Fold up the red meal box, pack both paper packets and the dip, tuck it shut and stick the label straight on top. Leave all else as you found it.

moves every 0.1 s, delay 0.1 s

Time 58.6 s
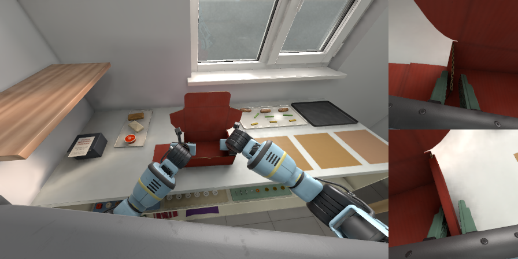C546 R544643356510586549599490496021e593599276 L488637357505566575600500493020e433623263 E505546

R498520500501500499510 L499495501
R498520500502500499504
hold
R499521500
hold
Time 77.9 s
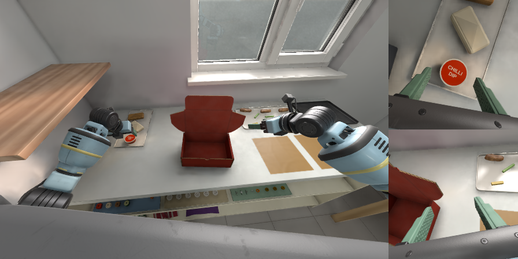C546 R568602359470568567591500541075e627579259 L409633366493593537598500519077e393603274 E505546

hold
L501511502
L502520504
L501523504
L500519504500500500496
L500512503
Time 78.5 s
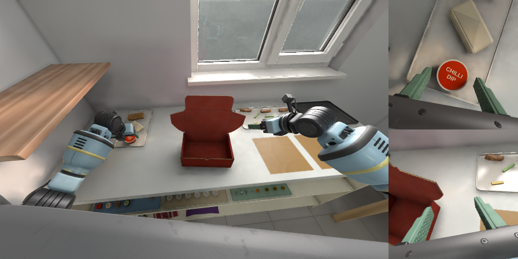C546 R568602359470568567591500541075e627579259 L409640368493593537598500519077e395604274 E505546

L500505501500500500496
L500501500500500500496
L500501500499500500496
L500501500500500500496
L500500500500500500496
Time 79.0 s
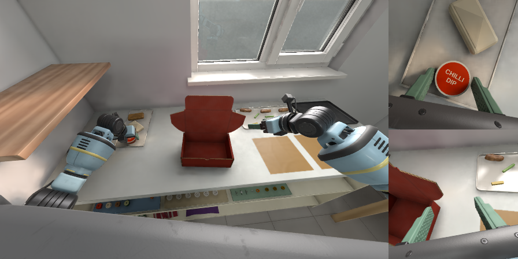C546 R568602359470568567591500541075e627579260 L409643369493593536598500519067e396605274 E505546

L499500500500500500496
L499500500500500500496
L500501500500500500496
L500500500500500500496
L500495500
